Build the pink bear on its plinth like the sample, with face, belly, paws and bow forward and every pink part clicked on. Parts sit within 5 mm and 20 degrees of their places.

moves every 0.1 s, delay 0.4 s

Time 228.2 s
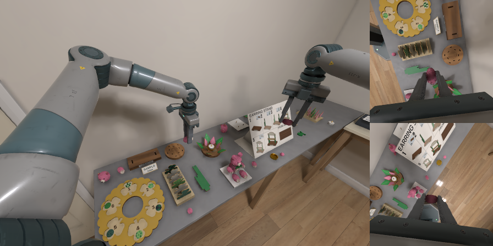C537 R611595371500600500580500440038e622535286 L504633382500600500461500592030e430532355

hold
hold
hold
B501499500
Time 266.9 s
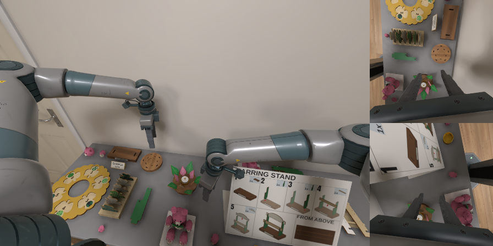C537 R526656322500600501442501419052e603562302 L461625374500600500493500600063e386537339

R505536469
R503542483499502500500
R502540491
R501532496e497523497
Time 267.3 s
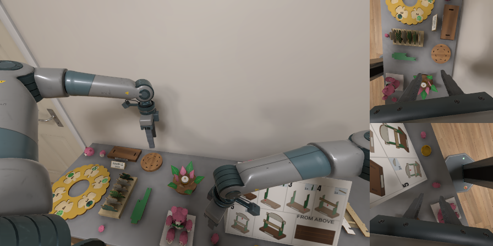C537 R530659300500600501434501425052e610564299 L461625374500600500493500600063e386537339

R501521498
R500511499
R500505499
hold
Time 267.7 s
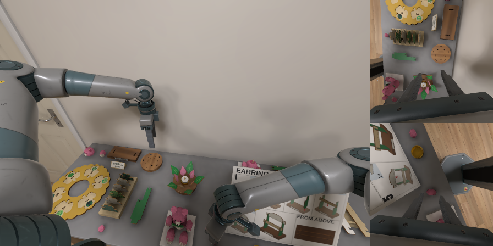C537 R531673294500600500432500427052e610576297 L461625374500600500493500600063e386537339

hold
hold
R501508498500499500500
R502516498
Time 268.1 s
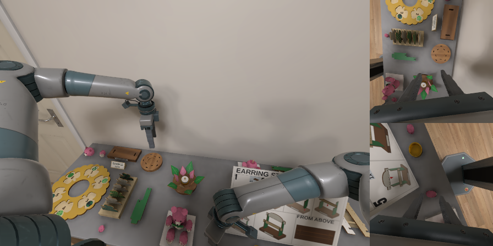C537 R531677294500600500432500427052e610579296 L461625374500600500493500600063e386537339

R502522498
R502522498
R501519498
R500515498
R500510498
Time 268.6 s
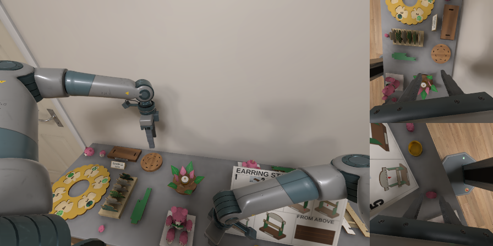C537 R531680294500600500433500426052e609581296 L461625374500600500493500600063e386537339

hold
hold
R501500499501499500460
R501499499501499500460
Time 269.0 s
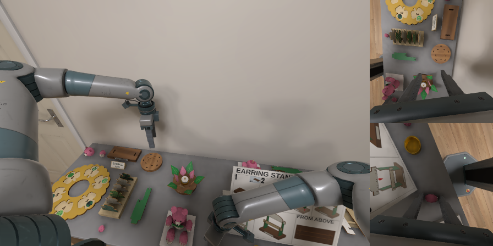C537 R531687293500600500433500426052e609586295 L461625374500600500493500600063e386537339

R500499499500500500460
R500499499500500500490
R500499499500500500490
R500499499500500500490
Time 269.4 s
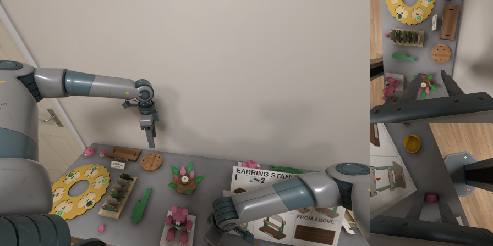C537 R531688294500600500433500426039e609587294 L461625374500600500493500600063e386537339

hold
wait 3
R501489498e502490502
R501476498e503481504
R501457499e506468506
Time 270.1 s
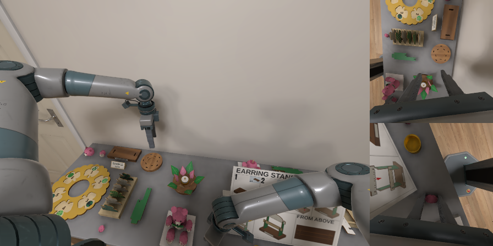C537 R531688294500600500433500426038e609587295 L461625374500600500493500600063e386537339

R500443500e506458507
R499434508e506450507
R497433518e503447507
R492447537e496456508
R488465555e488468510
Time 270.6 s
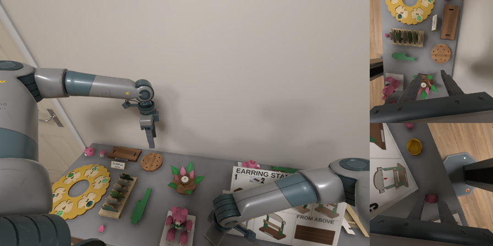C537 R531681293500600500433500426038e610582295 L461625374500600500493500600063e386537339

R486481569e480481512
R485490574e478492512
R485493574501500501500e473498513
R486494571e471502513
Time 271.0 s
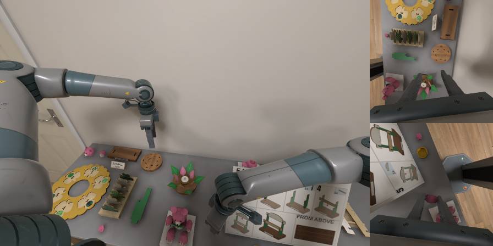C537 R530660300500600500433500426038e610566298 L461625374500600500493500600063e386537339

R488496563e472503512
R490496554
R492497540
R495498528
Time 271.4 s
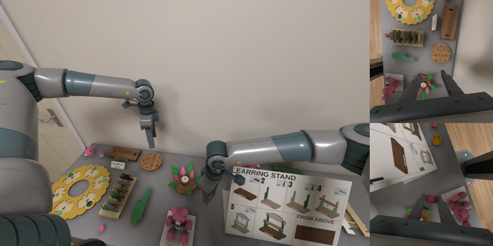C537 R525655323500600499433499426038e603561302 L461625374500600500493500600063e386537339

R498499515
hold
hold
R500499499
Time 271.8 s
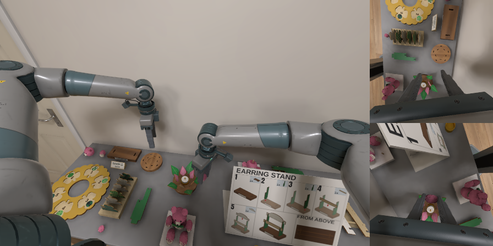C537 R521653343499600499433499426038e594561306 L461625374500600500493500600063e386537339

hold
hold
hold
B500501500
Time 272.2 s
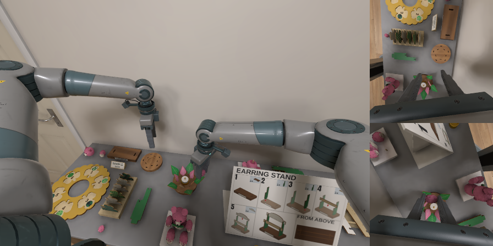C537 R520653347500600500433500426038e592562307 L461625374500600500493500600063e386537339

B503508505
B509522514
B515536522
B517544527
B517545528
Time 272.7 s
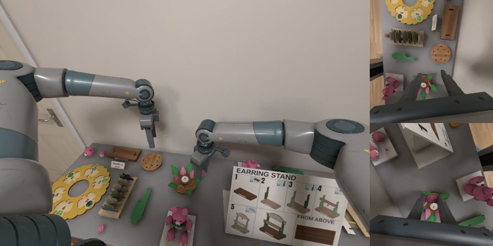C537 R520653347500600500433500426038e592562307 L461625374500600500493500600063e386537339

B515539524
B511527517
B505512508
hold
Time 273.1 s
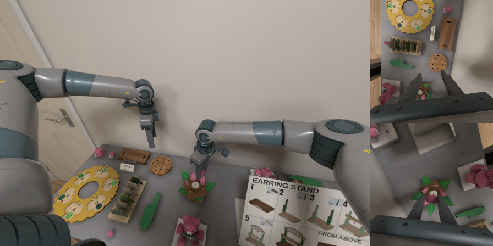C537 R519653348499600500433499426038e590562308 L460625374499600500493500600063e385537340

hold
hold
hold
hold
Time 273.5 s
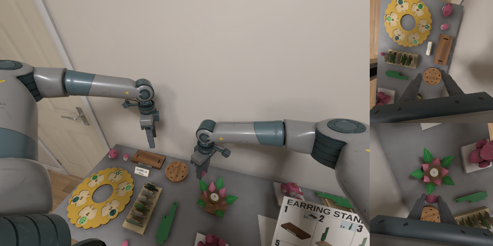C538 R522653346500600500433500426038e595561304 L463625372501600500493500600063e389536337

hold
hold
hold
hold
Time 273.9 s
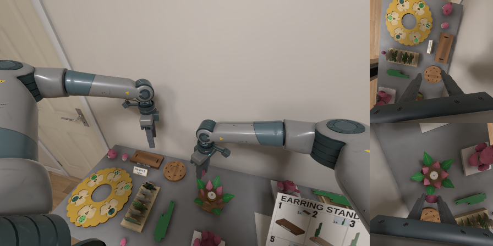C537 R520653348499600500433500426038e591562307 L461625374500600500494500600063e385537339

hold
hold
hold
R511498498500499500500 L491503503500507500500
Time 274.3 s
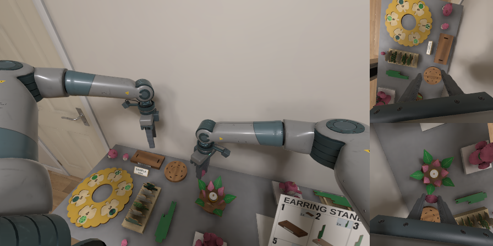C537 R521653347500600500433500426038e592562306 L461625373500600500493500600063e387537338

R525498496500498500500 L481508507500515500495
R543497494500496500500 L466515514500526500500
R557497493500494500500 L453520520500536500491
R568496492500493500500 L443525525501543500500
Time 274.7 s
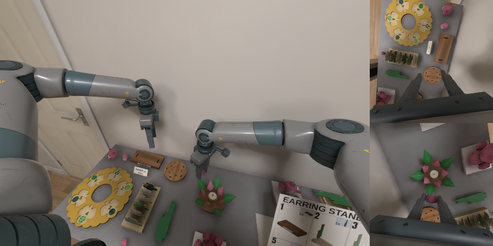C537 R520653347500600500433500426038e592562307 L461625374500600500493500600063e386537338

R574496491500492500500 L437528527501547500496
R576496491500492500500 L435529528501548501500
R576496491500492500500 L435528527501548501496
R576495491499492500500e545494466 L436528527501548501500
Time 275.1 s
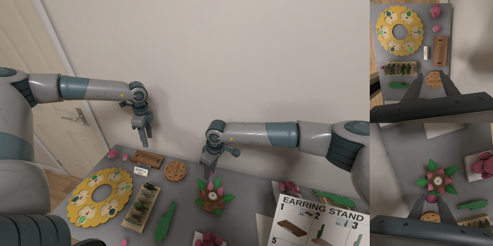C537 R532653346500600500436500423038e601561303 L451629378500600500519500598054e380541335

R575495491499492500500e542494465 L438527527501547500497
R576495491500492499500e540494463 L442527525501544501500
R577496491500492499500e537496463 L449527522501539501500
R578496491500492499500e533497464 L462531516501529501500
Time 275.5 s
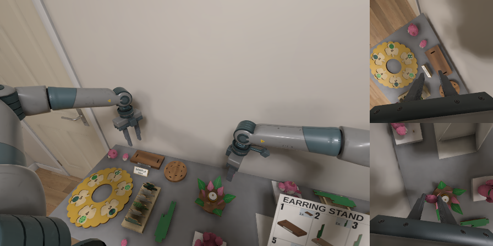C537 R557652344499600501444500417038e621559291 L430639388500600500568500574046e372549329

R579496491500492500500e531497463 L476534510501519501500
R579496491500491500500 L488533505501510501500
R579495491500491500500 L495526502
R578495491500492499500 L499516500
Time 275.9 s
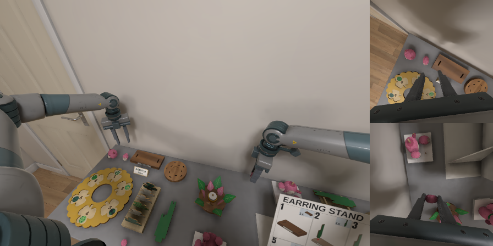C537 R583650341499600500452500412038e635557278 L410649397501600500595499531043e369554327

R577496491500492499500 L500508499500501500500
R571497492500492499500
R564500492500493499500
R549511494500495499500
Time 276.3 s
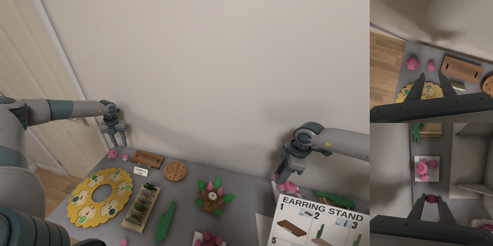C537 R609649339499600500461500408038e646556265 L403661400500600500599500514043e371557329

R533524495
R518528497501498500500
R508525498
R503516499
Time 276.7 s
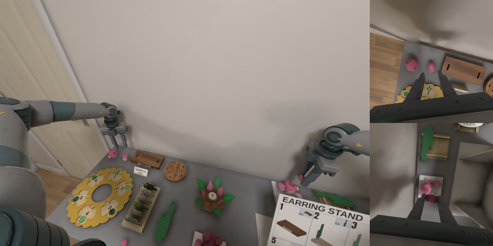C537 R634649337499600500470499405038e651557256 L403663400500600500599500513043e372558330

R500508499
hold
hold
hold
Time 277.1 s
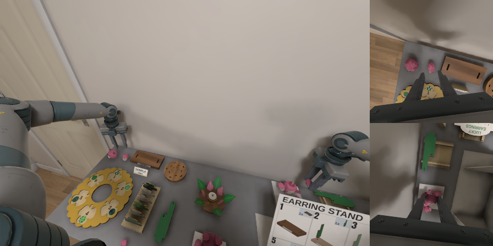C537 R642657336499600500473500404038e652562255 L403663400500600500599500513043e372558330

hold
hold
L501498499
hold
hold
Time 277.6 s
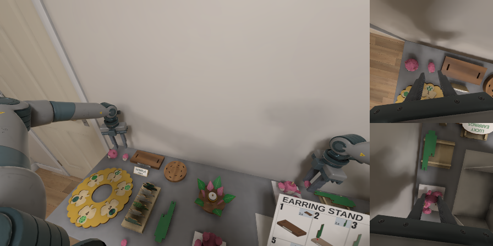C537 R642659336500600500473500404038e652564255 L403663400500600500599500513043e372558330

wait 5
R501509501e495502510 L501511498500501500500
R501519504500500499500e492508514 L501524499501502500500
R501528504 L501537499
R501531503 L501543500500502500500
R501526500 L501544499
R501519499 L500540498
R501513498 L501531498501500500500
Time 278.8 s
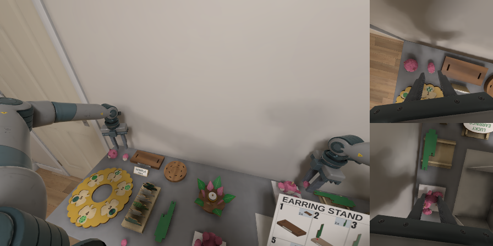C537 R642662337500600500473500404038e651564257 L403666401500600500599500512043e373559331

R500511498 L500522498
R500510498 L500513499
R500509499
R500506499
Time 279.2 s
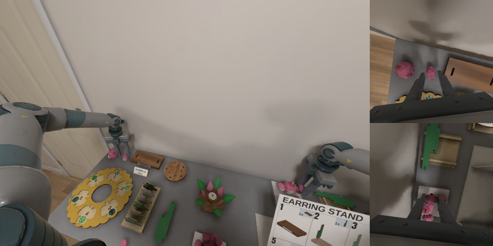C537 R642671337500600500473500404038e649569259 L403681400500600499599500511043e377565334

hold
hold
L501498498500500500460
L501498499500500500460
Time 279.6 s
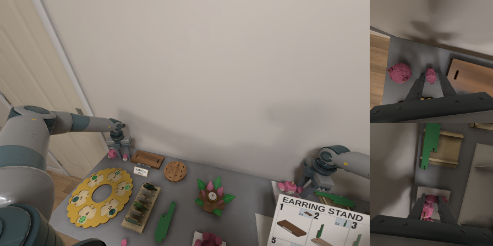C537 R643675337500600500473500404038e648572259 L403688400500600500599500511043e379569336

L501498499500500500470
hold
hold
hold
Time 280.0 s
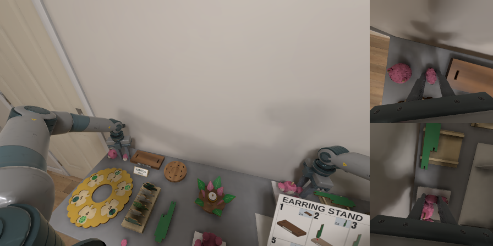C537 R643675338500600500473500404038e648572260 L403688401500600500599500511030e380569336

R500505498
R500510498
R500514498
R500517498
R500518498
R500517498
R500512498
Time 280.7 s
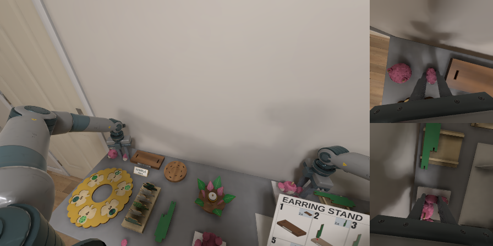C537 R643676338501600500473501404038e648572260 L403688401500600500599500511030e380569336

R500506498
R500502498
R500498498
R500497498
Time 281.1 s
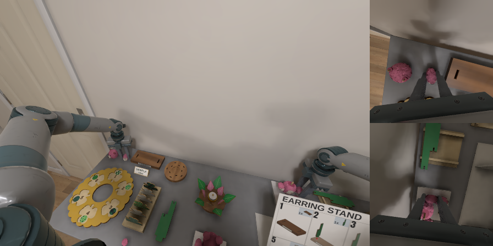C537 R644676339501600501473501404038e649573262 L404688401500600500599500511030e381569338

hold
hold
hold
hold
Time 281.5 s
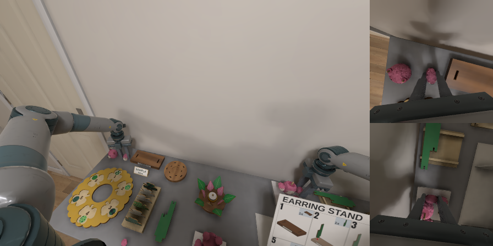C537 R643676338501600500473500404038e648572260 L404688401500600500599500511030e380569337

R500497499500500501511
L500499498
hold
R500499498
R500495498 L500493499
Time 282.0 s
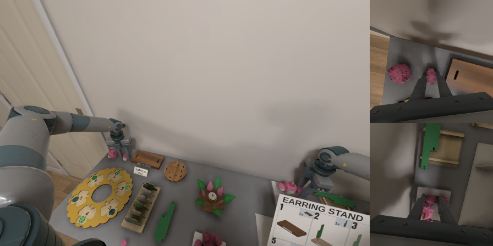C537 R642676337501600500473500404038e648572259 L403688400500600500599500511030e379569336

R500486499 L500482499
R500472499 L500465499
R500458498 L500449498
R508450494 L506436496
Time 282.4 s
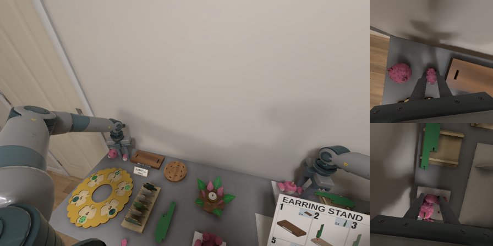C537 R643675337500600500473500404049e648572259 L403688400500600500599500511030e379569336

R523450489 L513430492
R539462484 L529439485
R550479480 L547457477
R552493479e508497484 L562475471e509486509
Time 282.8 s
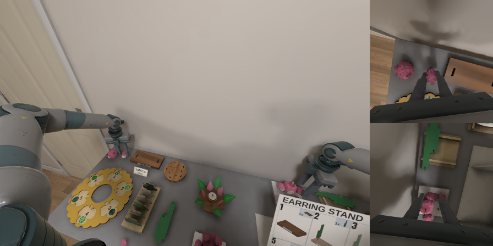C537 R642667337500600500473500404049e650568257 L403679400500600500599500511030e376565333

R547500481 L570488467e517488516
R538501484 L572494466e522490520
R527500488 L572496465e525494522
R517499491 L572497464e530495525
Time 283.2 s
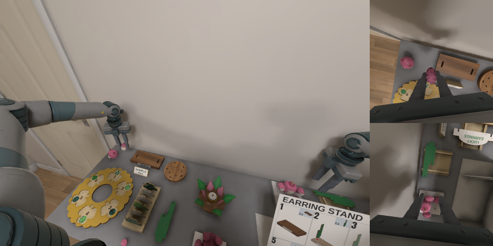C537 R653654333500600500473500404049e654562251 L411658397500600501599500511030e371558329

R508499495 L572497464e536496528
L571497465e540495529
R501500499 L570497466e543495529
L565497469
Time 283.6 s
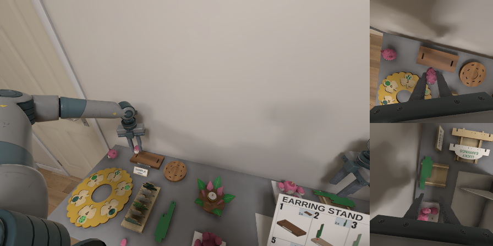C537 R667654328499600500473500404049e655561246 L435655386499600500599501511030e376554334

L557497472
L545497478
L532498483
L519499489
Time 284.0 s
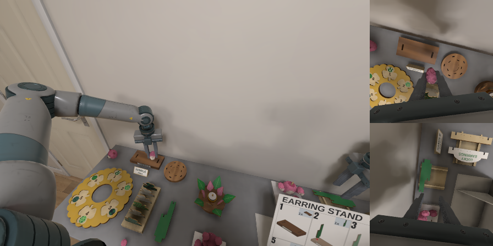C537 R669654327500600500473500404049e656561246 L459655375500600500599500511030e388552343

L509499494
hold
hold
L500499499
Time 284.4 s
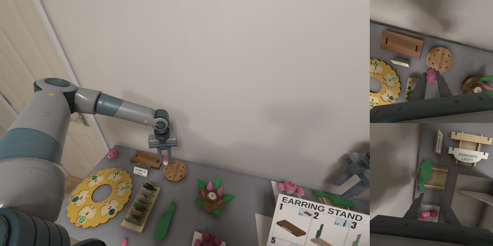C537 R669654327500600500473500404049e655561246 L476654367500600500599500511030e400552350

hold
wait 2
R498499499 L498500499
hold
hold
